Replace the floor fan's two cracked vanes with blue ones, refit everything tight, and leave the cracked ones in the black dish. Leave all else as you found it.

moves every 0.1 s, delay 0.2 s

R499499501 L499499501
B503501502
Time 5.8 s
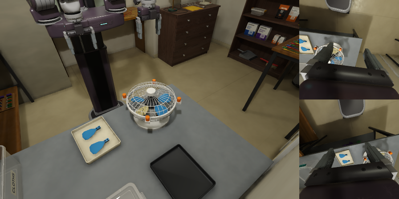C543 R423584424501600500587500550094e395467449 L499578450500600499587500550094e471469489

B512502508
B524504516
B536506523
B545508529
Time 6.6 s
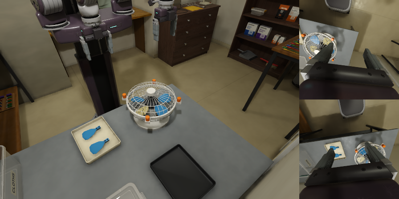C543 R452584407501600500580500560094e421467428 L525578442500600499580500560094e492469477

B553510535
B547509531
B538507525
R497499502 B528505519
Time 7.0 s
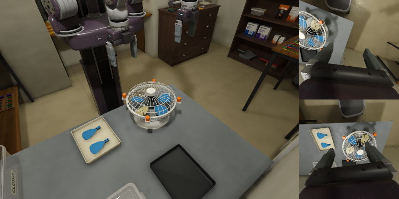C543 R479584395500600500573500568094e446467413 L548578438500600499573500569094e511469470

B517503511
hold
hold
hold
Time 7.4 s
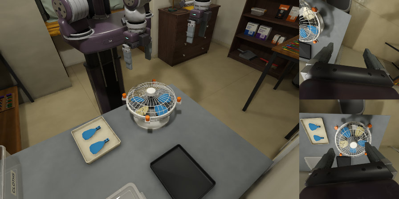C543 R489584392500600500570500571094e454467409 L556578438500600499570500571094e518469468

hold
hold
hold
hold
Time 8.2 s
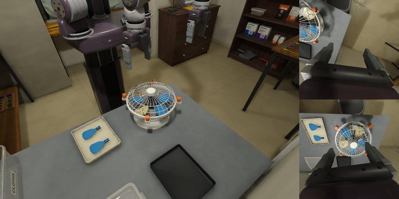C543 R488584392501600500570500571094e455467409 L555577438501600499570500571094e518469468

R500506500e500507500 L500506500e500507500
R500514500e499515500 L500514500e500515500
R499520500e500520500 L499520501e500520500
R499521501e501521499 L498521501e500521500
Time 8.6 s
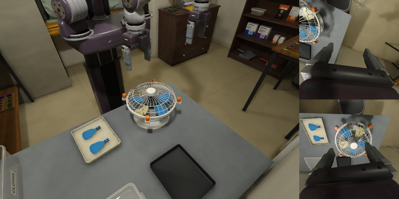C543 R488588392500600500570500571094e455471408 L555581438500600499570500571094e518473467

R499519501e500520500 L498519500e500520500
R499514500e498517501 L499514500e499517501
R499506500
hold
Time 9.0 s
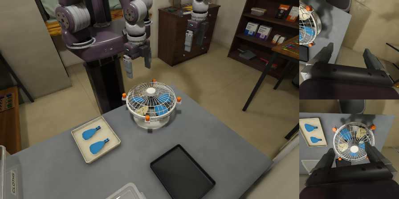C543 R488597392501600500570500571094e455479409 L555590438500600499570500571094e518481467

hold
hold
hold
R505506498500491500460 L497503494500509500460
R512513494500481500460 L494507487500519500460
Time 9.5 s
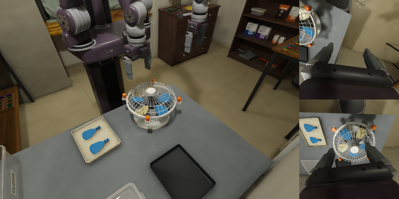C543 R488597392501600500570500571094e455480409 L555590438501600499570500571094e518481468

R521520490500469500460 L491512477500531500460
R526524488500461500460 L488516469500542500477
R522521490500467500467 L486519464500547500500
R514514493500478499500 L485519462499548500500
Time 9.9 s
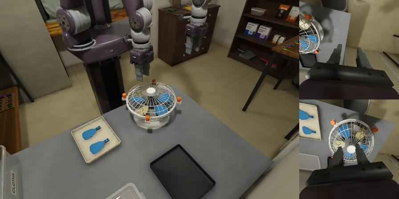C543 R495604389500600500541500591019e465487404 L552594430500600500591500541033e519485460

R506506497500488499500 L483519462499549500500
L483519461499549500500
L484520461499549500500
L485520461499549501500
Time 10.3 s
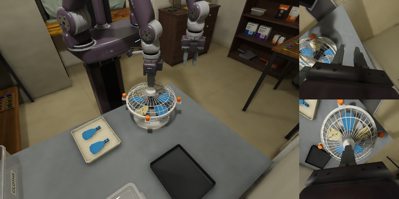C543 R501609386500600500512500599000e469491402 L545603413500600500595500469032e519493447

L486520460499549501500
L486520461499549500500
L486519463499548500500
L487517467499544500500
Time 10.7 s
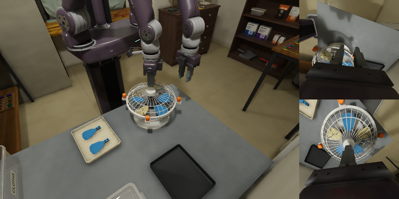C543 R501609386500600500513500599000e469491402 L539612396500600501548501412032e517505435

L490512476499532500500
L493507485499520500500
L497503493499510500500
hold
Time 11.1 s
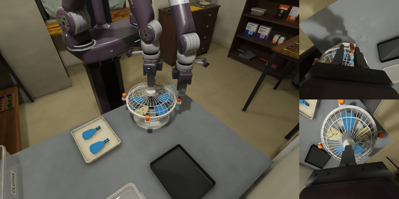C543 R501609386500600500513500599000e469491402 L534619383500600501493501400032e514513428

hold
L500499501
hold
hold
hold
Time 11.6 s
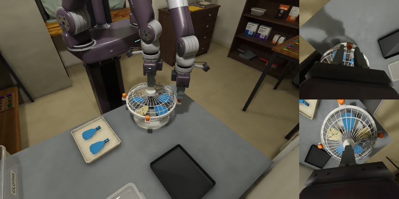C543 R501609386500600500513500599000e469491402 L533620382500600500488501401032e514514427

hold
hold
R499499502 L499498502
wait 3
R500504500 L498507500
R499509500 L496514499499500500500
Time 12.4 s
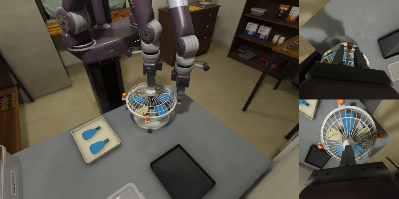C543 R501609386500600500513500599000e469491402 L533620382500600500488501401032e514513427

R499512500 L497515500
R499511501 L499512501
R499508501 L499509501
R500506501 L499505501500500500468
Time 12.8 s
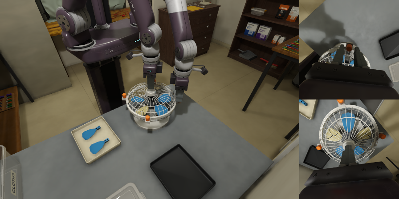C543 R501614386500600500513500599000e472494401 L532625382500600500488500401032e514517426

R500505501 L499502501
R500505501
R500507501
R500509501
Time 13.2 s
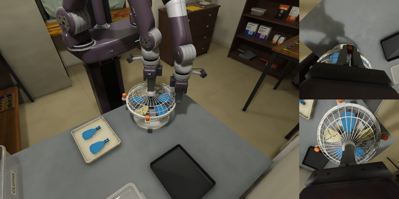C543 R500616386500600500513500599000e473495400 L532627382500600500488500401017e515519425

hold
hold
L500499501
L500497501
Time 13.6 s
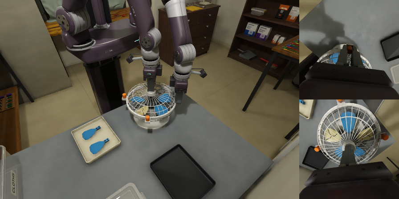C543 R500616386501600500513500599000e473495400 L532627382500600500488500401017e515519425

L500495501
L500493501
L500491501
L500488501
L500489501
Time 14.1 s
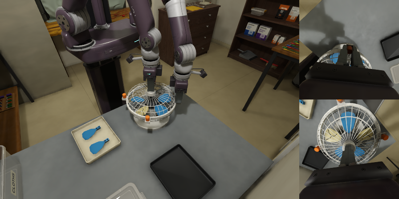C543 R500616386501600500513500599000e473495400 L532626382500600500488500401017e515518425

L500492500
L501495500
L501498500
hold
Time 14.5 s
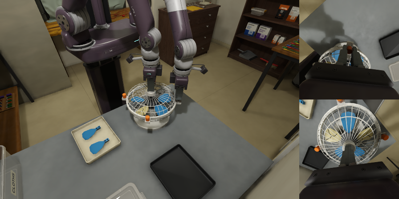C543 R500616386501600500513500599000e473495400 L532623382500600500488500401017e514515426

hold
hold
hold
L501500499
L502501499
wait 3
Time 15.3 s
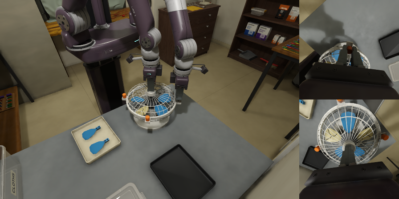C543 R500616386501600500513500599000e473495400 L532623382500600500488500401017e514516426

L504496501500499500500
L509495503500498500500
L519506506500497501500
L528519509500495500500
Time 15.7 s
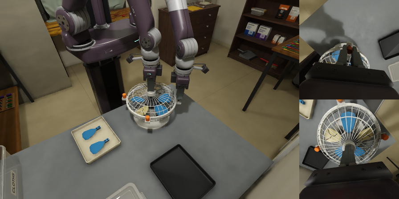C543 R500616386501600500513500599000e473495400 L534622382500600500489500401017e515515427

L533530511500494500500
L534538511500494500500
L527545509500494499500
L519549507499495499500
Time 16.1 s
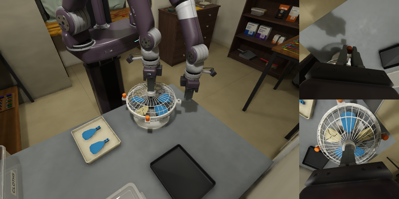C543 R500616386501600500513500599000e473495400 L548634386499600501497500400017e525526427

L512547504499496499500
L506542502499496499500
L502530501
L500518501
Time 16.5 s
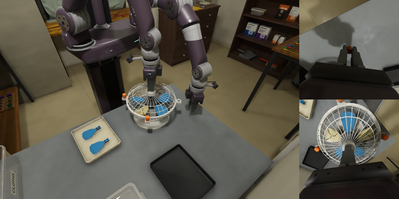C543 R500616386501600500513500599000e473495400 L553654388499600500504500400017e530544426

L500508500
hold
hold
L501500500
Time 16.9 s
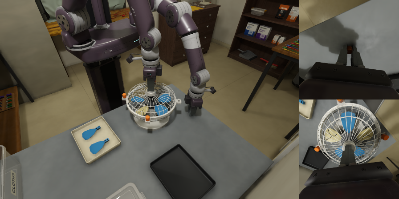C543 R500616386501600500513500599000e473496400 L554658388500600500505500400017e530548426

hold
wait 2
L500500500500500500515
hold
hold
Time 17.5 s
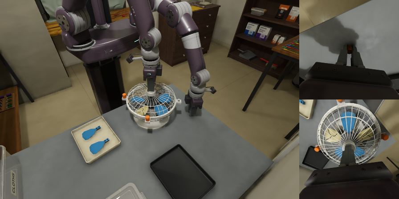C543 R500616386501600500513500599000e473495400 L554658388500600500505500400017e530548426

hold
hold
L500494500500498500500
L499484500500494500500
L497469502500487500500
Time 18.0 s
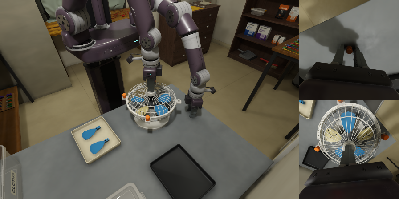C543 R500616386501600500513500599000e473495400 L554658389500600500505500400032e530547426

L495456503501480500500
L490449506501475500500
L483449510501472501500
L475453515501472501500
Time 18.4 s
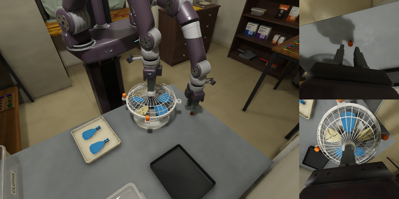C543 R500616386500600500513500599000e473495400 L552643389501600499529499404032e527529428

L468459519501472500500
L461468522501471500500
L456477525501471501500
L453486527501472501500
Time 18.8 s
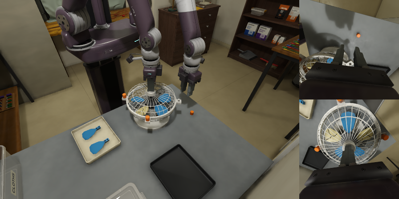C543 R500616386500600500513500599000e473496400 L540623397501600499566498425032e518508434

L452493528501472501500
L453499528501472501500
L454503527501473501500
L463504522501479501500
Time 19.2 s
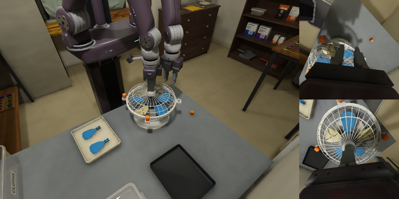C543 R501616386501600500513500599000e473496400 L519618409501600499592499460032e506498439

L474504516501486501500
L486503509500493501500
hold
L500500500
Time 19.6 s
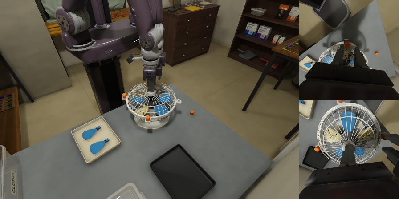C543 R501616386501600500513500599000e473496400 L505619418501600500599499487032e499497440

hold
hold
L502508499
L503516499501499500500
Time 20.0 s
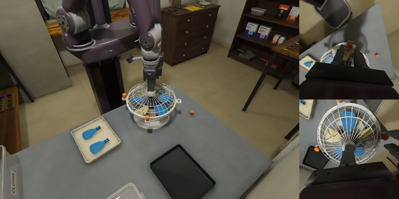C543 R501616386501600500513500599000e473496400 L504619418500600499599500487032e499497440

L502516499
L501513500
L501509501
L501506500
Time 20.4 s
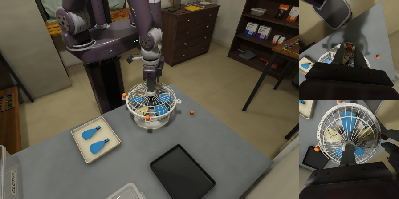C543 R501616386501600500513500599000e473495400 L505625418500600500599500488032e500502436

hold
hold
L501500500500500500468
hold
